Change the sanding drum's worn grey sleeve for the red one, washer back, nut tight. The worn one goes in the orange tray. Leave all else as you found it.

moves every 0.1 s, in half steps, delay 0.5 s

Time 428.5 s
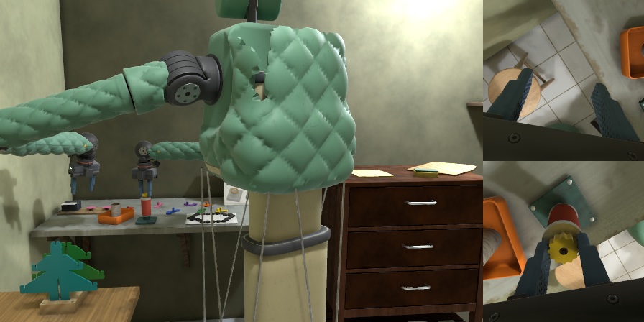C508 R386609688500600500594500465030e512554705 L331593640478596519564500577066e332520505

hold
hold
R503496500500498500512
hold
hold
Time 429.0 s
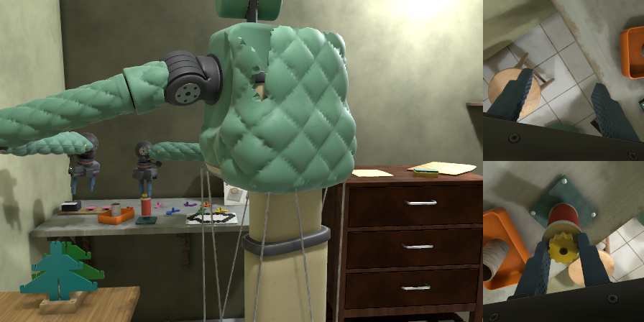C508 R386609688500600500591500458030e512556704 L332593640478596519564500577066e332520505

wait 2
R502498497500470500500
R502496497500424500500
R503496500500392500500
R503496500500382500500
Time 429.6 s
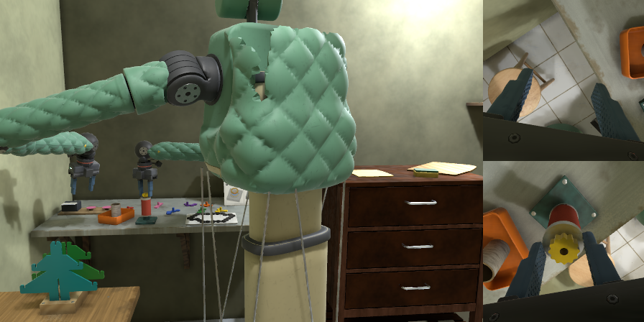C508 R386609689500600500591500458042e512556704 L332593640478596519564500577066e332520505

R506496499500380500500
R503496500499380502500
R503496500499382502500
R503496500500382500500
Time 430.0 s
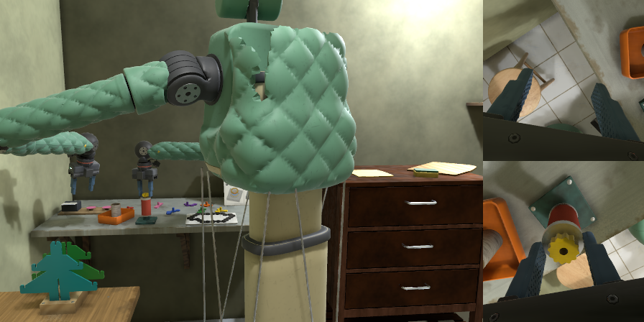C508 R386609688500600500598500481042e512553706 L331593640478596519564500577066e332520505

R503496500500384500500
R503496500500382500500
R503496500500384500500
R503496500500382500500
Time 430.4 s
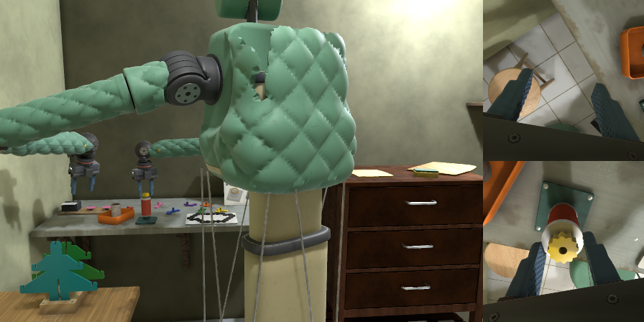C508 R386609688500600500578500562042e511543712 L331593640478596519564500577066e332520505

R503496500498382499500
R504496498498382499500
R503494500499386502500
R503496500499384502500
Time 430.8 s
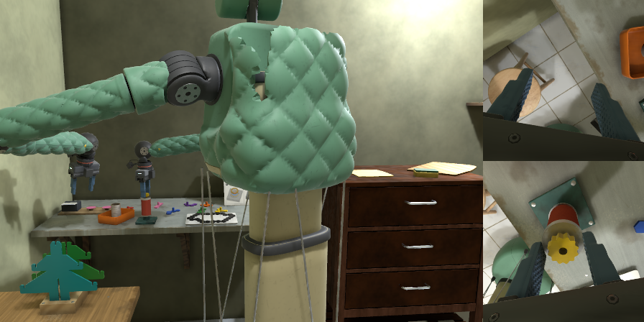C508 R386609688500600500504500600042e509535715 L331593640478596519564500577066e332520505

R503496500500388500500
R504496498500390500500
R504498498500388500500
R503496500500388500500
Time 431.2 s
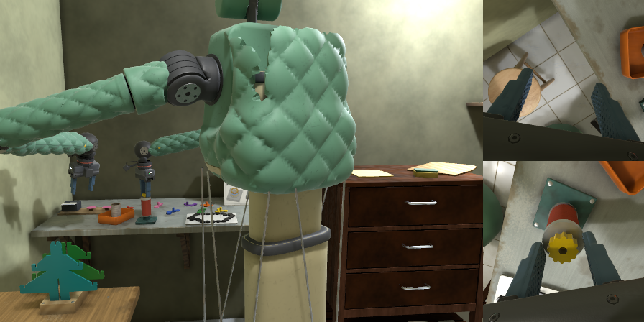C508 R386609688501600500428500569042e507527717 L331593640478596519564500577066e332520505

R503498500500388500500
R503496500500388500500
R503496500500400500480
R503496500500442500500
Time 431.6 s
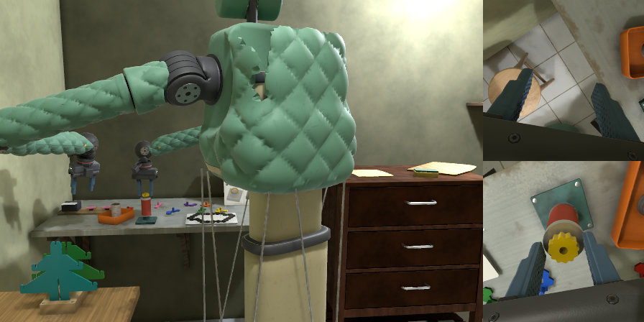C508 R386609688500600500400500493042e505521719 L332593640478596519564500577066e332520505

hold
hold
hold
hold
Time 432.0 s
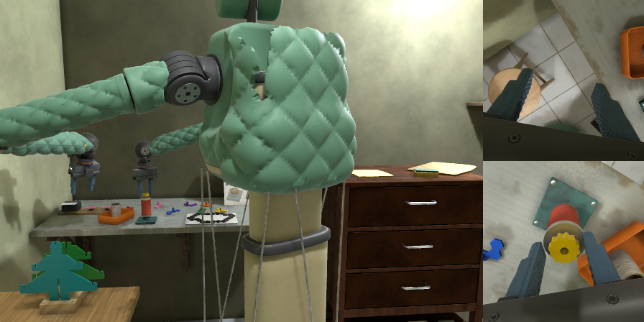C508 R386609688500600500437500423042e504516720 L331593640478596519564500577066e332520505

R503496500500514500500
R503496500500554500490
R503496500500592500500e494532488
R503496500500610500500
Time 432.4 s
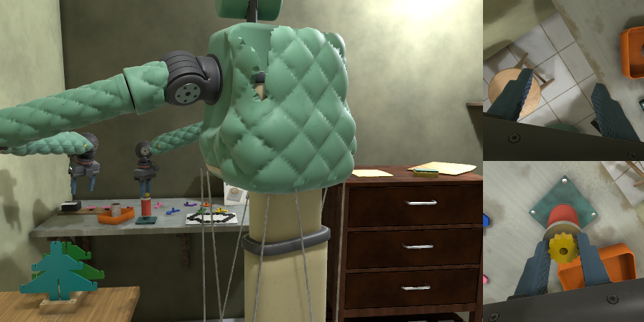C508 R386609688500600500459500409030e503515720 L331593640478596519564500577066e332520505

R503496500500612500500
R504496501501612498500
R504496501501612498500
R504496501500612500500
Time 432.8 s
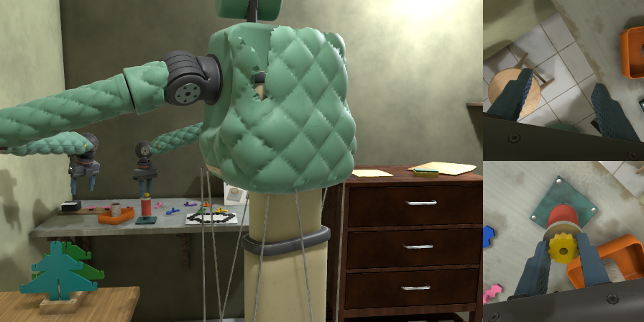C508 R386609688500600500437500422030e504516720 L331593640478596519564500577066e332520505

R504496501500612500500
R504496501500616500500
R504496501500616500500
R504496501500616500500
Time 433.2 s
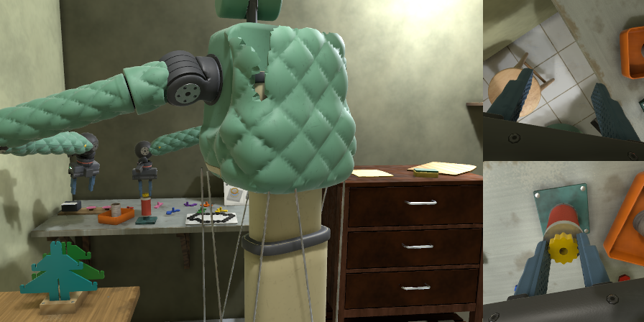C508 R386609688500600500400500492030e506521719 L331593640478596519564500577066e332520505

R504496501500618500500
R504496501500616500500
R504496501500618500500
R504496501500618500500
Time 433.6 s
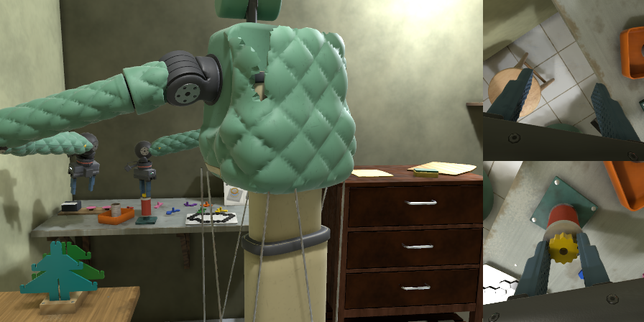C508 R386609688500600500427500568030e507527718 L331593640478596519564500577066e332520505

R506496499500620500500
R506496499500618500500e496548472
R504496498500616500500
R504496498500618500500
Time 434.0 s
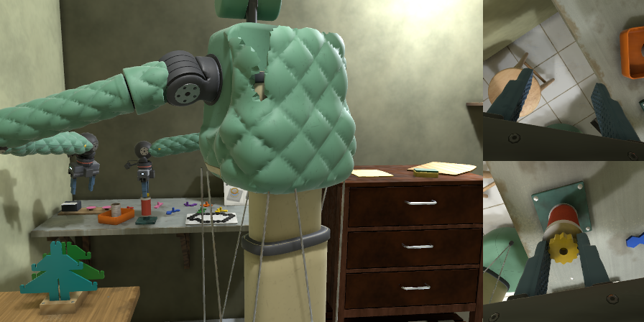C508 R386609688500600500503500600030e509534716 L331593640478596519564500577066e332520505

R504496498500618500500
R504496498500618500500
R503496500500614500500
R503496500500578500500
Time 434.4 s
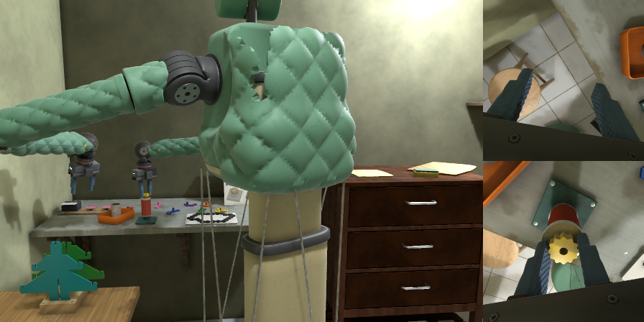C508 R386609688500600500578500563030e511542712 L331593640478596519564500577066e332520505

R503496500500534500500
hold
hold
R503496500500498500512
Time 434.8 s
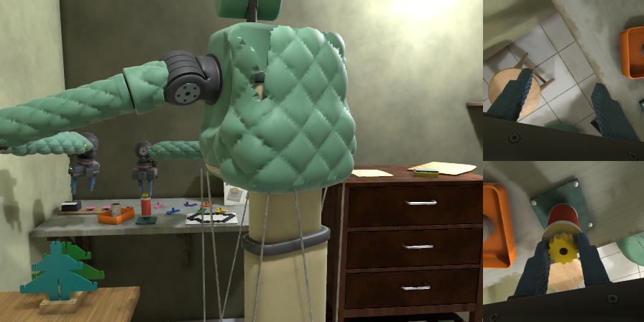C508 R386609688501600500598499482030e512551707 L331593640478596519564500577066e332520505

hold
hold
hold
R502498497500496500500
R502496497500462500500
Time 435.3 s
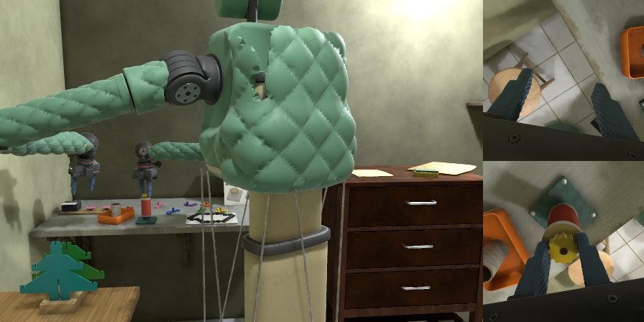C508 R386609688501600500591499458030e512555705 L332593640478596519564500577066e332520505

R502496497499416502500
R503496500499390502500
R503496500500382500500
R503496500500382500500
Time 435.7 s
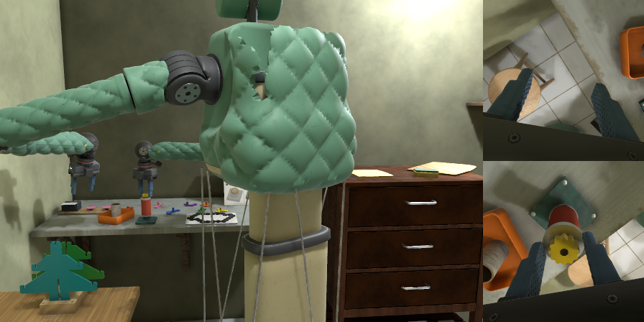C508 R386609689501600500591499458042e512555705 L332593640478596519564500577066e332520505

R504496501500380500500
R504496501499384502500
R503494500499382502500
R503496500500382500500
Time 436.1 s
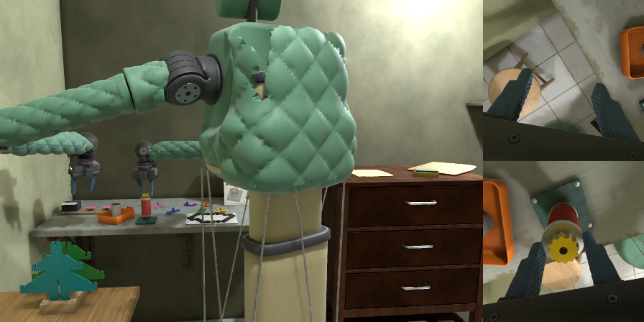C508 R386609688500600500600500507042e512550708 L331593640478596519564500577066e332520505

R501496498500382500500
R503496500500382500500
R504496498498384499500
R503496500498384499500
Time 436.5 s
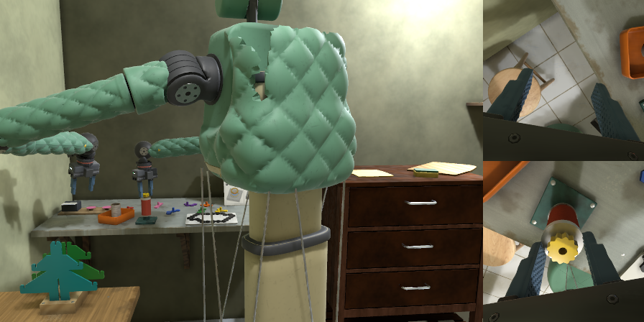C508 R386609688500600500560500580042e510540713 L331593640478596519564500577066e332520505

R503496500499382502500
R503496500499386502500
R503496500500384500500
R503496500500390500500
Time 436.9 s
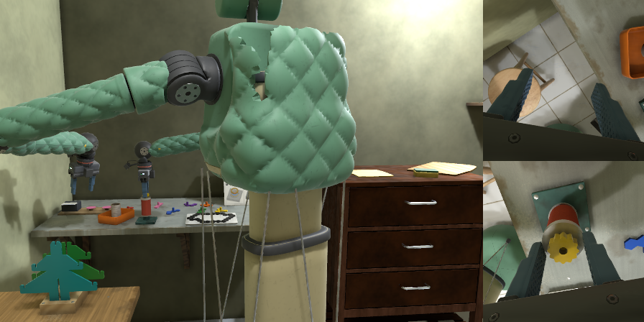C508 R386609688500600501478500598042e508532716 L331593640478596519564500577066e332520505

R503496500500386500500
R503496500500388500500
R504496498500388500500e479490494
R503496500498388499500
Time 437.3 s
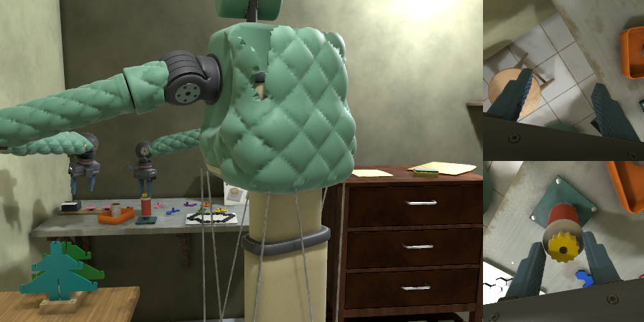C508 R386609688500600500412500548042e507525718 L331593640478596519564500577066e332520505

R503496500498388499500
R503496500500410500500
R504498498500452500500
hold
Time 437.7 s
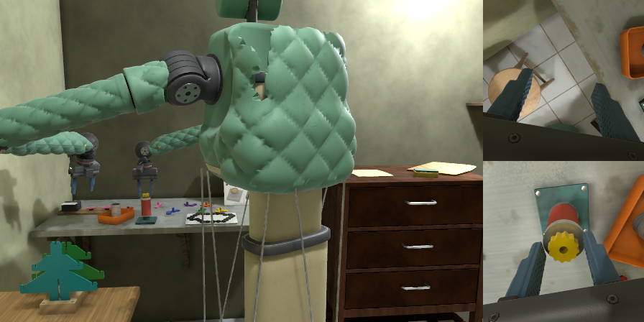C508 R386609688500600500405500469042e505519719 L331593640478596519564500577066e332520505

hold
hold
R501496498500500500460
R501496498500500500460
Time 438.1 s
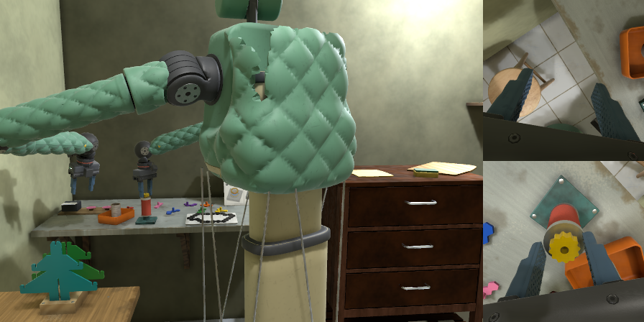C508 R386609688500600500457500410042e503515720 L331593640478596519564500577066e332520505

R503496500502500501460
R503498500502500501462
hold
hold
R504498501500522500500
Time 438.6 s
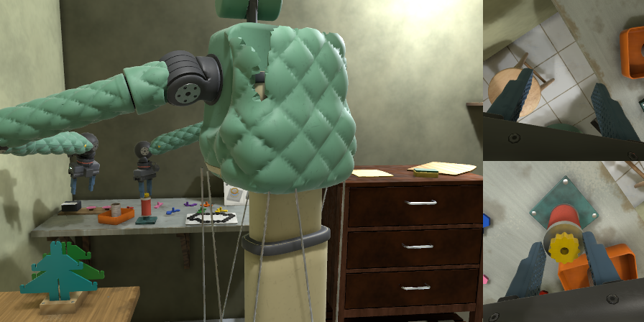C508 R386609688501600500459500409042e503515720 L332593640478596519564500577066e332520505

R504498501500564500500
R504498501500598500500
R503498500500610500500
R503498500500612500500
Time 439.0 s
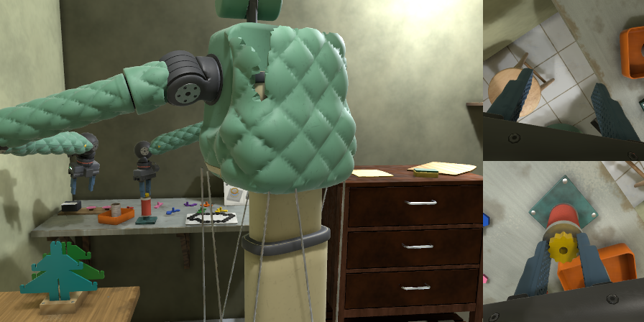C508 R386609688500600500459500409030e503515720 L332593640478596519564500577066e332520505

R503498500500616500500
R503498500500616500500
R503498500500614500500
R503498500500606500500
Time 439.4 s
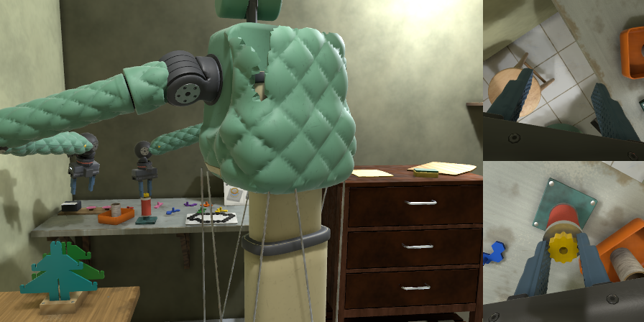C508 R386609688500600500420500440030e504517720 L331593640478596519564500577066e332520505

R503498500500592500500
R503498500500582500500
R503498500500578500500
R503498500500578500500
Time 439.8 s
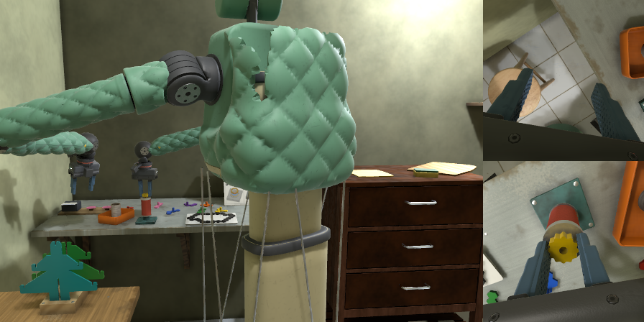C508 R386609688500600500402500519030e506522719 L332593640478596519564500577066e332520505

R503498500500578500500
R503498500500566500500
R503498500500548500500
R503498500500534500500
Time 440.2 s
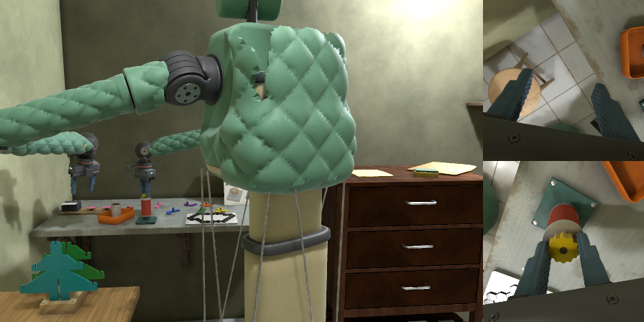C508 R386609688500600500439500579030e507528717 L331593640478596519564500577066e332520505

R503498500500528500500
R503498500500526500500
R503498500500526500500
R503498500500526500500
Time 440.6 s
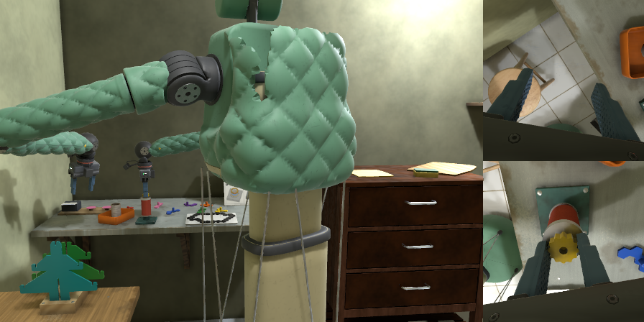C508 R386609688500600500478500597030e508531716 L331593640478596519564500577066e332520505

R503498500500528500500
R503498500501528498500e492518487
R503496500500490500500
hold
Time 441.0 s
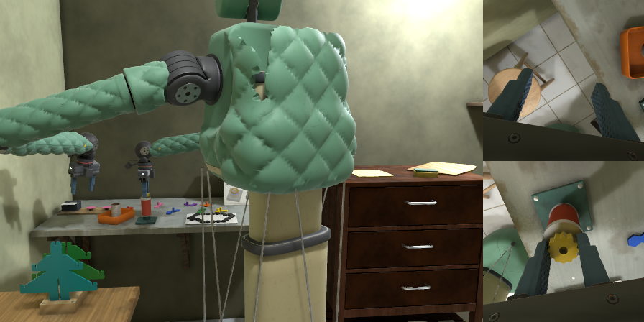C508 R386609688500600500497500600030e509533716 L332593640478596519564500577066e332520505

hold
hold
hold
R503496500500498500530
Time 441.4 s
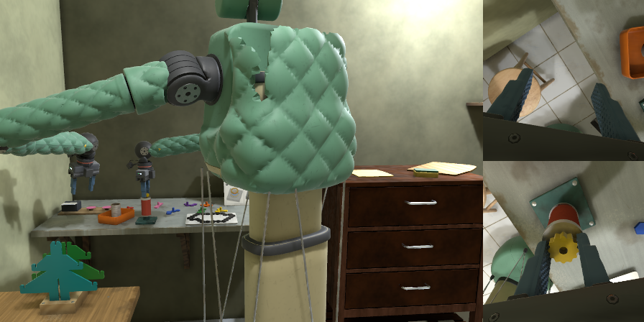C508 R386609688500600500509500600030e509535715 L331593640478596519564500577066e332520505

hold
hold
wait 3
R504488498
R504470498
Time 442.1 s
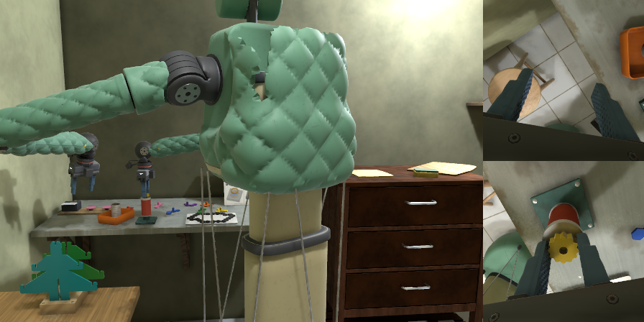C508 R386609688500600500504500600038e509535715 L332593640478596519564500577066e332520505

R509446502502500504500
R518428506506500512500
R532426511510500520500
R544440515514500525500
R546456515514500525500e564484528
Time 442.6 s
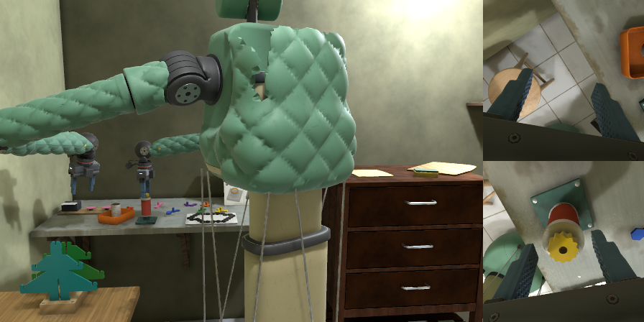C508 R386609688500600500504500600060e509535715 L331593640478596519564500577066e332520505

R540468513512500524500
R530474510508500519500
R522482507506500512500
R513486502504500508500
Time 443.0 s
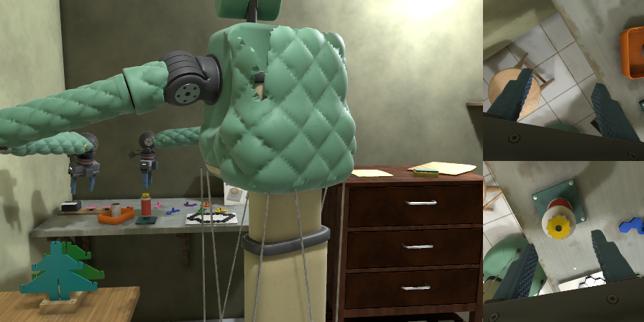C508 R389596689493600504504497600060e516529720 L331593640478596519564499577066e332520505

R507494500
hold
hold
hold
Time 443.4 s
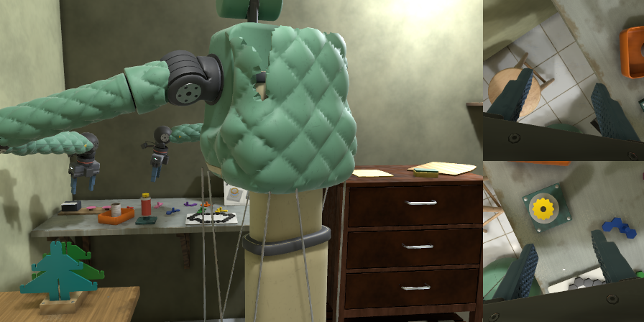C508 R397589692476596513505488599060e530527726 L332593640477596519564500577066e332520505

hold
hold
hold
hold
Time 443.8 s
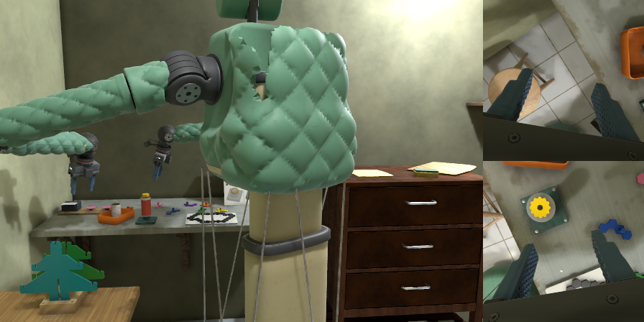C508 R399588693473595514506487599060e533526726 L331593640478596519564500577066e332520505

hold
hold
hold
hold
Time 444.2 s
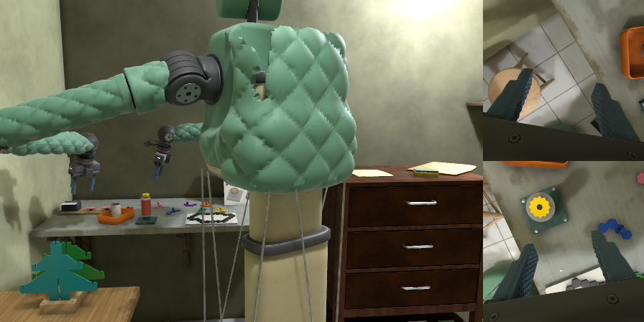C508 R399588693473595514506487599060e533526726 L332593640478596519564500577066e332520505

hold
hold
hold
hold
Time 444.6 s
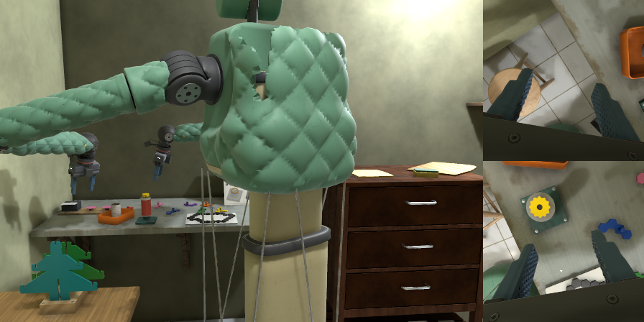C508 R399588693473595514506487599060e533526726 L332593640478596519564500577066e332520505

done
